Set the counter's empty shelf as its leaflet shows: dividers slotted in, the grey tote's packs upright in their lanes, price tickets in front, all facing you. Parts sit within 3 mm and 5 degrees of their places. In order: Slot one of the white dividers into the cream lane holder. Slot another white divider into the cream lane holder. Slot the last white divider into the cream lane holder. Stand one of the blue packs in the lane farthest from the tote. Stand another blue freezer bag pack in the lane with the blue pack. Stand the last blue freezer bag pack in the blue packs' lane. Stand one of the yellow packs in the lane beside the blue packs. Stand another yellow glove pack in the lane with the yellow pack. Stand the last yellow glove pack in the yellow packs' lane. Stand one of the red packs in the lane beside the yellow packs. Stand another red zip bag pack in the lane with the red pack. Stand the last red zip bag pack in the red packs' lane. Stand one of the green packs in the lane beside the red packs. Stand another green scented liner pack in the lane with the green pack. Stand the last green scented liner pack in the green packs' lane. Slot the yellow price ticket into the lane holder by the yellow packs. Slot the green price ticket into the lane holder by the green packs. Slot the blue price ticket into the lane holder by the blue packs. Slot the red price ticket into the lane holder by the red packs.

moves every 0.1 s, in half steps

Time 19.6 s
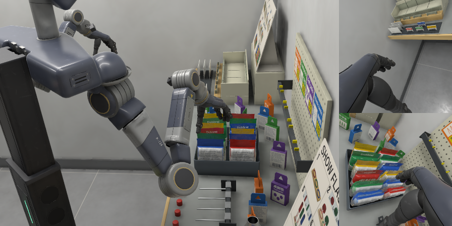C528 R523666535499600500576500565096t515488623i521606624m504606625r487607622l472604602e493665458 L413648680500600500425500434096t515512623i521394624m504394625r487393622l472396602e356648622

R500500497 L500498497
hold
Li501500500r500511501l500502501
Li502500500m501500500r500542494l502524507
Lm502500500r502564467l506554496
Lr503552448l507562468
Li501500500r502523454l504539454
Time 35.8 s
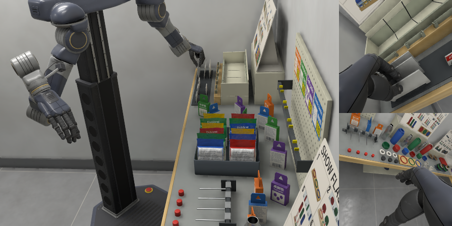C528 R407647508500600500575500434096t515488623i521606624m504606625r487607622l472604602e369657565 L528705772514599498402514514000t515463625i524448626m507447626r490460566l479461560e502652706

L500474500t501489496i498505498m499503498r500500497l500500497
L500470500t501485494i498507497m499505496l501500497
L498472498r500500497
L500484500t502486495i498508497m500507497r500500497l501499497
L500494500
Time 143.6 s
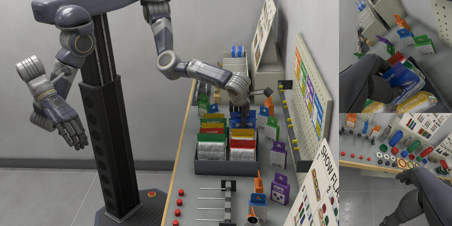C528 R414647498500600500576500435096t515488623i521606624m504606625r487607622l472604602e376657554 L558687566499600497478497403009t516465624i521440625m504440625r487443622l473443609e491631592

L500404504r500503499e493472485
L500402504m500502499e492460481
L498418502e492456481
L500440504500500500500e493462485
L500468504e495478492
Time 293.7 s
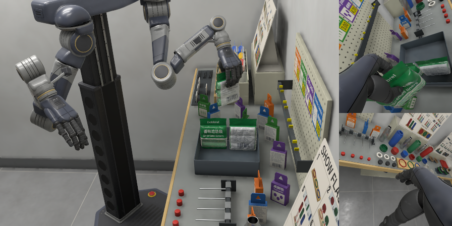C528 R414647498500600500576500435096t515488623i521606624m504606625r487607622l472604602e376657554 L549660605500600500467500594007t516463624i521441625m505441625r487444622l472444610e486646601

L543498598500470498500e566460476
L543498598500470498500e575464489
L543498598500470498500e581474504
L544500600500470498500e582484518
L542500601498468498500e579490531
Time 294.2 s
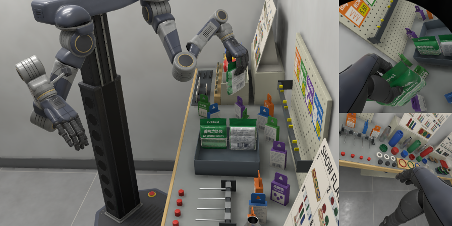C528 R414647498500600500576500435096t515488623i521606624m504606625r487607622l472604602e376657554 L560660629502600499444502582007t516463624i521441625m505441625r487444622l472444610e507638600

L538498601498468498500e574494539
L534498601500470498500e570494544
L532498601500470498500e567494548
L526498602500468496500e561492550
L522500604500468496500e555492553
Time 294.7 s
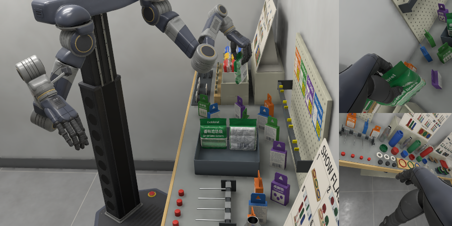C528 R415647498500600500576500435096t515488623i521606624m504606625r487607622l472604602e376657554 L571660660505600498420505559007t516463624i521441625m505441625r487444622l472444610e527635614

L518500605500468498500e552492557
L516500601500470498500e545490556
L512504585500474496500e535492547
L508510568502480496500e521496534
L506524542502488498500
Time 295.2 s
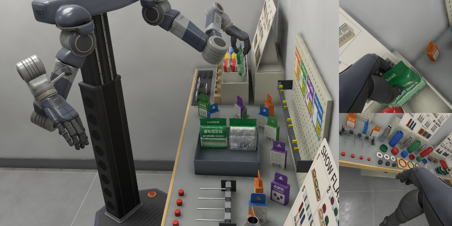C528 R415647498500600500576500435096t515488623i521606624m504606625r487607622l472604602e376657554 L575662685507600499407507536007t516463624i521441625m505441625r487444622l472444610e539633628

L502532520500494498500
L499522506500496498500
hold
L498500500
hold
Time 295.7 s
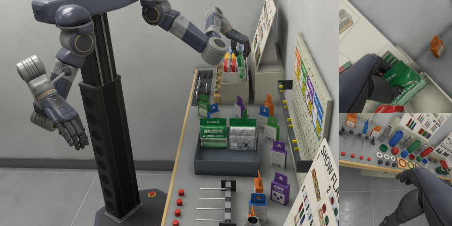C528 R415647498500600500576500435096t515488623i521606624m504606625r487607622l472604602e376657554 L576667687508600499406508533007t515463624i521441625m505441625r487444622l472444610e538635629

hold
hold
hold
hold
hold
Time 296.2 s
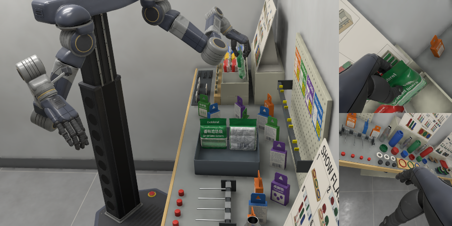C528 R415647498500600500576500435096t515488623i521606624m504606625r487607622l472604602e376657554 L576667687508600499406508533007t515463624i521441625m505441625r487444622l472444610e538635629

hold
L498520500
L498542498500500498500
L498554496500498496500
L498556498e483514490
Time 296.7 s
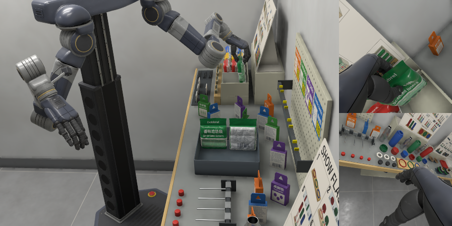C528 R415647498500600500576500435096t515488623i521606624m504606625r487607622l472604602e376657554 L576673687509600499406509533007t515463624i521441625m505441625r487444622l472444610e534639627

L500552500
L500548500
L500540500
L500530502
L498516502t500494498i500504499m499500500r500499499l500497500
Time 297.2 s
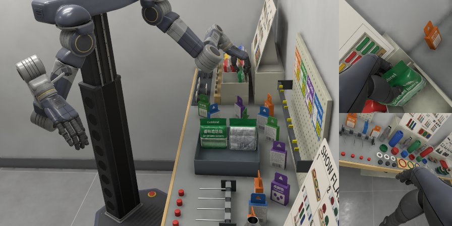C528 R415647498500600500576500435096t515488623i521606624m504606625r487607622l472604602e376657554 L576688687510599499406510532007t515463624i521441625m505441625r487444622l472444610e531642627

Lt500502500i500499500m499497500r500495499l500494500
Lt500507500i500496500m500495500r501492499l500492500
Lt500506500i500496500m500495500r501493500l500492500
Lt500505500i500497499
Lt500505501i500496500m500496501r500496500l500494500
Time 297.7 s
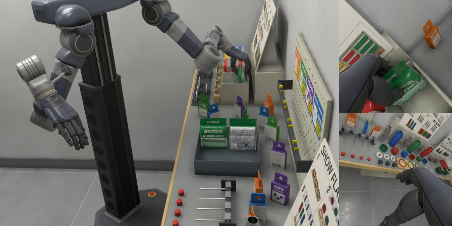C528 R415647498500600500576500435096t515488623i521606624m504606625r487607622l472604602e376657554 L576688687510599499406510532020t515470624i521436625m504436625r488436622l472434610e531643627

Lm500497500r500496500
Lt500502500r500497500
hold
Lt500503500i500497500m500497500r500497500l500497500
Li500496500m500496500r500497500l500496500
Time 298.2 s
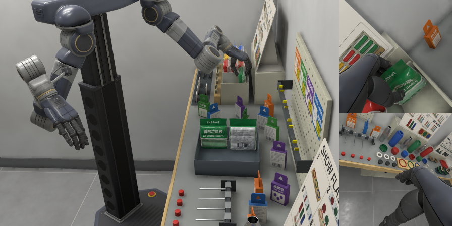C528 R415647498500600500576500435096t515488623i521606624m504606625r487607622l472604602e376657554 L576688687510599499406510532027t515474624i521432625m504432625r488432622l472430610e531643627

Lt500503500
hold
L498496502
L498478502500500502500
L500456500500500504500e516482498
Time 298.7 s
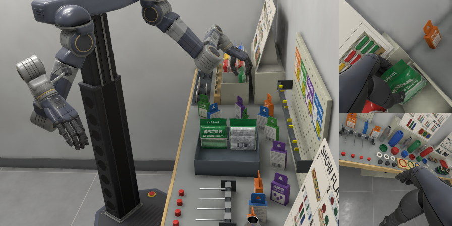C528 R415647498500600500576500435096t515488623i521606624m504606625r487607622l472604602e376657554 L576686687509600499406509532033t515477624i521429625m504429625r488429622l472427610e531642627

L500440500501500506500e522474500
L502434500501500508500e522474504
L504436502501500510500e523476506
L504444502501500512500e521478506
L502466502
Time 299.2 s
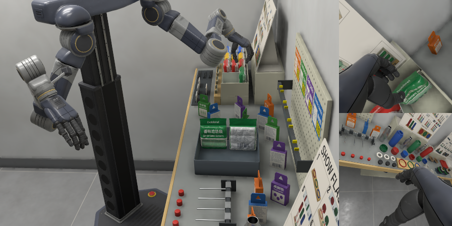C528 R415647498500600500576500435096t515488623i521606624m504606625r487607622l472604602e376657554 L577671687502600500405502532033t515477624i521429625m504429625r488429622l472427610e537635627

hold
L500500500
L500500500
hold
hold
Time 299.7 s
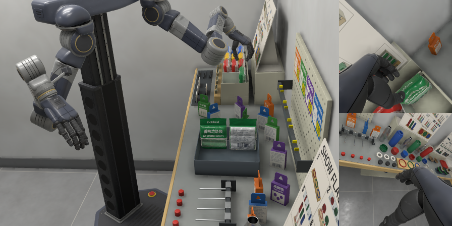C528 R415647498500600500576500435096t515488623i521606624m504606625r487607622l472604602e376657554 L577668687500600500405500532033t515477624i521429625m504429625r488429622l472427610e538635628

L494500480500490500500t500499500i500501500m500501500l500501500
L490502455500480500500i501500500m500499500r500501500l500502500
L484502435500474500500t500494499i500502500m500501500e442498415
L481502423500468500500t500498500i500502500m500502500r500502500e422492403
L478502418500464500500t500497500m500501500e404486401
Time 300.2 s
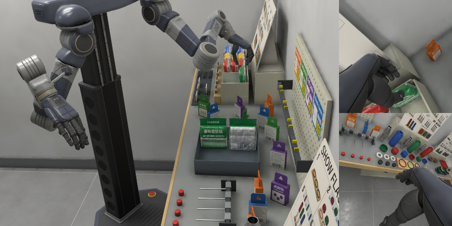C528 R415647498500600500576500435096t515488623i521606624m504606625r487607622l472604602e376657554 L575669675500600500401500516030t515474624i521430625m504429625r488430622l472428610e525634610

L474502418500464500500t500501500i500502500m500503500r500502500l500501500e391480406
L472502420500466500500t500497500i500502500m500501500e381470415
L470504420500466500500t500500501m500502500l500502500e375460427
L466504421500464500500t500497500i500502500m500499500e370446438
L462502421500464500500t500501500i500501500m500501500
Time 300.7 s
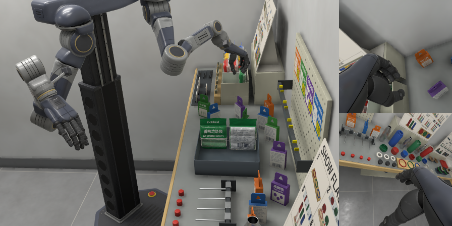C528 R415647498500600500576500435096t515488623i521606624m504606625r487607622l472604602e376657554 L566670650501600500402501478025t515473625i521433625m504432625r488432622l472430610e492625588

L458502422500464502500
L456504422500464502500
L455504424498466500500
L453502426498466500500
L451502426500466500500
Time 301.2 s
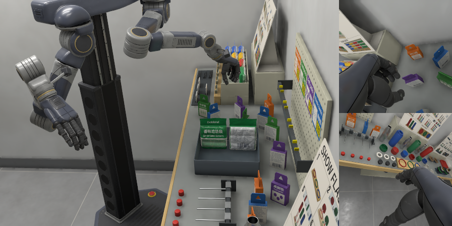C528 R414647498500600500576500435096t515488623i521606624m504606625r487607622l472604602e376657554 L553671628500600500415500447025t515473624i521434625m504433625r488432622l472430610e462603584

L451504428500466500500
L449504428500464502500
L447502429500464502500
L445502429500464500500
L445502427500462500500e481504512
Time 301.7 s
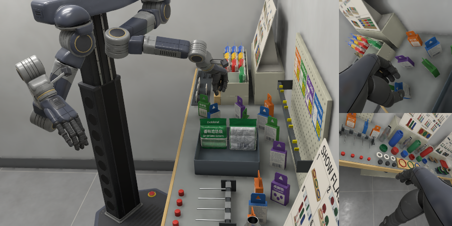C528 R414647498500600500576500435096t515488623i521606624m504606625r487607622l472604602e376657554 L539671606501600500437501422025t515473624i521434625m504433625r488432622l472430610e444606592

L445504427500462502500e494496503
L445504427498462502500e504498498
L447504427498464502500e509492493
L447502427498464502500e519492488
L456502440498468502500e521496488
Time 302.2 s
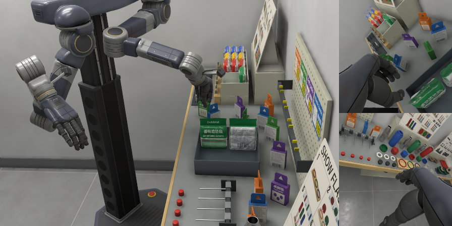C528 R414647498500600500576500435096t515488623i521606624m504606625r487607622l472604602e376657554 L523672585501600501467501406025t515473624i521434625m504433625r488432622l472430610e444605592

L468502457498476502500e521496488
L482502478500486502500e511492493
L493500495e508496495
L498498502498500502500e500498500
hold
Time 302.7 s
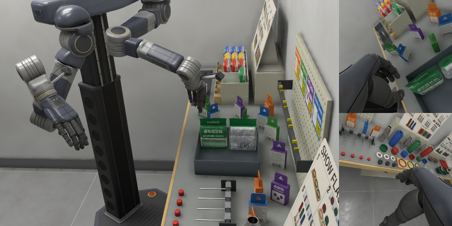C528 R414647498500600500576500435096t515488623i521606624m504606625r487607622l472604602e376657554 L518672578500600501478501402025t515473624i521434625m504433625r488432622l472430610e446603590

L500500504
Le500528504
Le497560512
Le500568516
Le506568518
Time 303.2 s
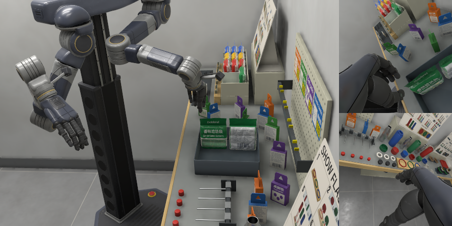C528 R414647498500600500576500435096t515488623i521606624m504606625r487607622l472604602e376657554 L519673578500600501478501402025t515473624i521434625m504433625r488432622l472430610e446614593

Le512568519
Le518568518
Le522564520
Le526558520
Le519538512
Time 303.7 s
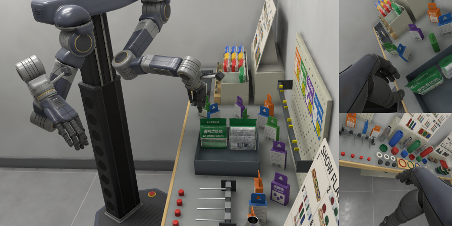C528 R414647498500600500576500435096t515488623i521606624m504606625r487607622l472604602e376657554 L518672578500600501478501402025t515473624i521434625m504433625r488432622l472430610e451632598

hold
hold
hold
hold
L520512504e509492491
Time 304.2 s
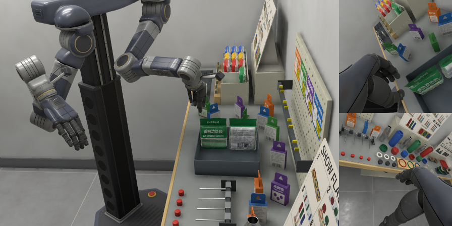C528 R414647498500600500576500435096t515488623i521606624m504606625r487607622l472604602e376657554 L519673578500600500478500402025t515473624i521434625m504433625r488432622l472430610e451634599

L541524508e516484482
L549532509e520478478
L549538507e525488484
L533548505498500498500e524508496
L516556504e516518504
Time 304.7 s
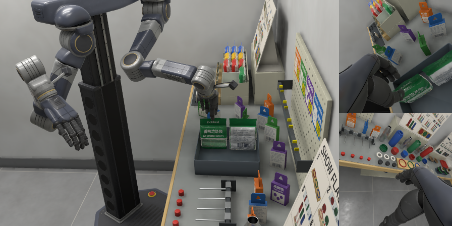C528 R415647497500600500576500435096t515488623i521606624m504606625r487607622l472604602e376657554 L530685579500600500478500402025t515473624i521434625m504433625r488432622l472430610e457631595

L504554504
L500550504
L500544504
L500538504
L500534502
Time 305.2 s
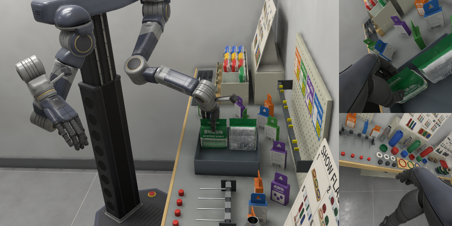C528 R414647498500600500576500435096t515488623i521606624m504606625r487607622l472604602e376657554 L531697580500600500478500402026t515474624i521433625m504433625r488432622l472430610e460636597

L498530502i500499500
L498518502
L500506504t500499500
Li500501500
Lt500495500i500505500m500504500r500504500l500505500
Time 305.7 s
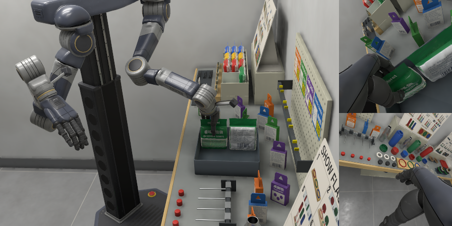C528 R414647498500600500576500435096t515488623i521606624m504606625r487607622l472604602e376657554 L531701580500600500478500402027t515474625i521432626m504433625r488432622l472431610e461638598

Lt500494500i500506500m500510500r500505500l500506500
Li500506500m500505500r500505500l500506500
Lt500493500i500507500m500506500r500505500l501505499
Lt500495499i500503499m500502499r500507500l501506500
Lt501490497i500506498m500504498r500507500l500506500
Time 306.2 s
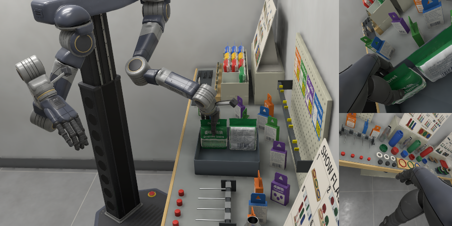C528 R414647498500600500576500435096t515488623i521606624m504606625r487607622l472604602e376657554 L531701580500600500478500402019t515472625i521437626m504439626r488440622l473440609e461638598

Lt501485496i500508497m500506498r500507500l500505500
Lt501484496i500509498
L500496502r500504499
L500480502
L500460502i499506498l500501500e491482491
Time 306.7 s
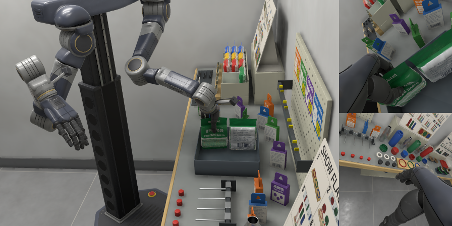C528 R414647498500600500576500435096t515488623i521606624m504606625r487607622l472604602e376657554 L531699580500600500478500402010t516466624i521441625m504442625r487444622l473444609e461637598

L500444502t500489497m501503499e489476487
L498432502i499507498e489476489
L498420502r500503499e491474487
L500410504t500489497m500504499l500501500e488456479
L500404504e485438473
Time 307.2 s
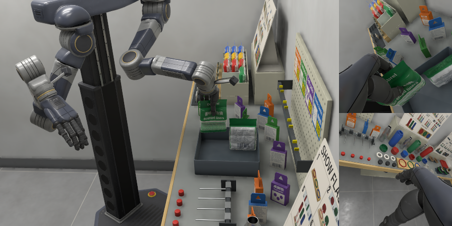C528 R414647498500600500576500435096t515488623i521606624m504606625r487607622l472604602e376657554 L531676580500600499478499402008t516465624i521441625m504443625r487445622l472445609e457629594

L498404502t500490497e483426473
L498422502t500491497l500501500e490438479
L500444504t500493498i500505499r501503500e495454486
L500468504t500494498i500504499m500502499e499474492
hold
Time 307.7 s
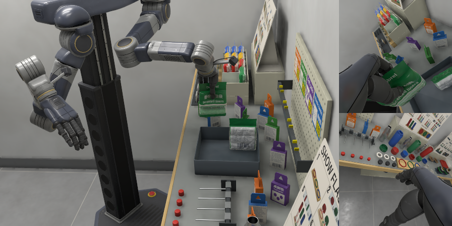C528 R414647498500600500576500435096t515488623i521606624m504606625r487607622l472604602e376657554 L531661580500600499478500402009t516466624i521441626m504443625r488446623l472446609e454614589

Lt500495499i500504499r500502499
L500500504i500503499
hold
Lt499494499
Lt499495499m500501500
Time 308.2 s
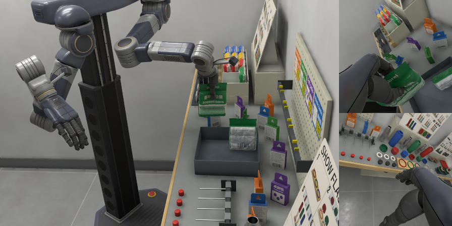C528 R414647498500600500576500435096t515488623i521606624m504606625r487607622l472604602e376657554 L531661580500600500478500402011t516468625i521441626m504443625r487447622l472446609e454614589

Li500503499
L503498512500504500500r500502499l500501500
L509494531500514500500
L515492551502522500500t499495499
L521490568502530500500e473514517
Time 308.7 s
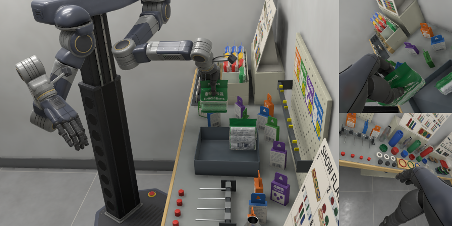C528 R414647497500600500576500435096t515488623i521606624m504606625r487607622l472604602e376657554 L533660587500600501466501406012t516469625i521441626m504443626r487447622l472447609e452617591

L523488578502536500500
L524488580502536500500
L526490580502536498500
L525490578502536498500e483512514
L525490578502536498500e489506509
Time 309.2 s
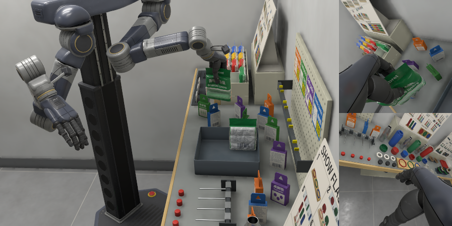C528 R414647498500600500576500435096t515488623i521606624m504606625r487607622l472604602e376657554 L541657609501600501435502424012t515469625i521441626m504443626r487447622l472447609e446621595

L523490578502538498500e499508506
L524490580502538498500e510504499
L524488580502536498500e519500490
L526488580504536498500e534498481
L526490580504536498500e556502477
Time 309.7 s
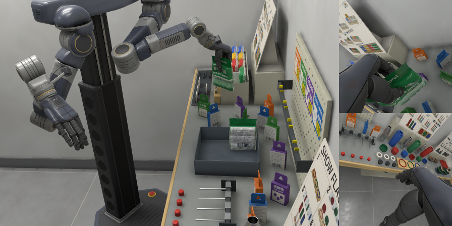C528 R414647498500600500576500435096t515488623i521606624m504606625r487607622l472604602e376657554 L548654631503600502413504451012t515469625i521441626m504443626r487447622l472447609e450622593

L524490580502536498500i500502500
L524490582502536498500
L524490580502538498500
L526490580500538498500i500503499m500502500r501503499
L526488580502538498500
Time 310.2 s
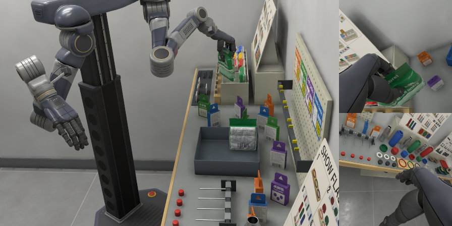C528 R414647498500600500576500435096t515488623i521606624m504606625r487607622l472604602e376657554 L555652652505600502401505484012t516469625i521441626m504443626r487447622l472447609e484626588

L525488578502536498500
L525490578500536496500i500503499m500502499
L524490580500536496500l500501500
L522498584500536498500e637496606
L520518586500534498500e605500611
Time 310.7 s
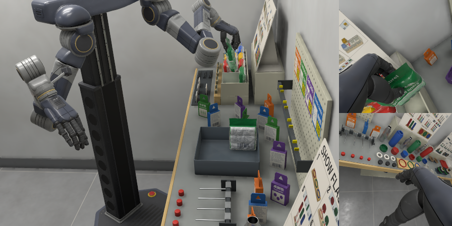C528 R415647498500600500576500435096t515488623i521606624m504606625r487607622l472604602e376657554 L562651674508600500402508519011t515469626i521441626m504444626r488448622l472448609e529629610

L518536583500528498500e568514602
L513552571500522500500e538522581
L509558553500516498500e515522555
L505556530500508496500e498520524
L501542512
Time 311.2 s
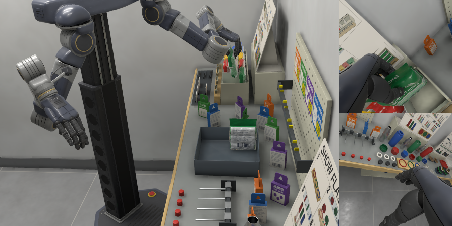C528 R415647498500600500576500435096t515488623i521606624m504606625r487607622l472604602e376657554 L565664688509600498407509535011t515469626i521441626m504444626r488448622l472448609e539634629

L500520504
hold
hold
hold
hold
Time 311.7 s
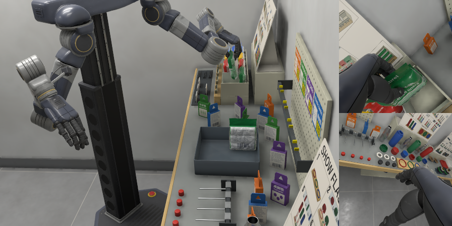C528 R415647498500600500576500435096t515488623i521606624m504606625r487607622l472604602e376657554 L566667688510600499407509534011t515469626i521442626m504444626r488448622l472448609e538635629

hold
L498502500
L498520500500498502500
L500540500501496506500
L502552500501496508500
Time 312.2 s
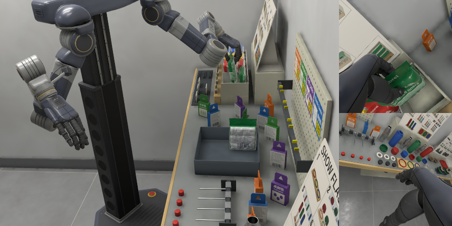C528 R415647498500600500576500435096t515488623i521606624m504606625r487607622l472604602e376657554 L566673688507600499406507533011t515469626i521442626m504444626r488448622l472448609e536637628

L500556502501498506500e487512489
L500552502
L500548500
L500540502
L500530502500498500500
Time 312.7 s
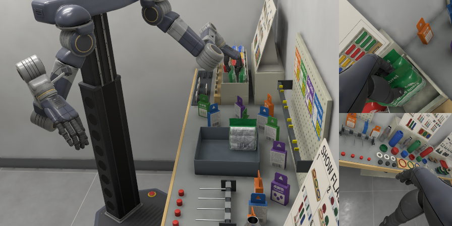C528 R415647498500600500576500435096t515488623i521606624m504606625r487607622l472604602e376657554 L566687688505600499405505532011t515469626i521442626m504444626r488448622l472448609e532641627

L498516500500494496500t500496499i500501500m500499500r500498500l500496500
L496502500497492490500t500497499i500499500m500497500r500494500l499493500
L494498503497488486500t499504499i500492500m500489500r500491499l499485500
L494498503497488486500t499498499i500498499m500497499l500492500e505488491
L496500502497492490500t499506499i499491499m500490499r500487499l500490500
